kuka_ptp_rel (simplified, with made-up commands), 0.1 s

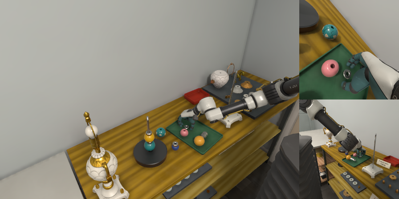R joints -18 45 83 14 -40 56, 329 -576 19, 0 0 -100, 76 -65 0, 48, tips 15 15 124, 24 78 126, 6 79 125, -10 40 66, -22 39 60. Torso joints 443. Base. Camera 578 289 855, -4 -82 -58, -99 9 -6

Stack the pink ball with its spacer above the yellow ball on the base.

GRIP(25.1)
SET_thumb({thumb_x 0.0, thumb_y 4.5, thumb_z 0.0})
SET_index({index_x 0.0, index_y -4.3, index_z 0.0})
SET_middle({middle_x 0.0, middle_y -4.0, middle_z 0.0})
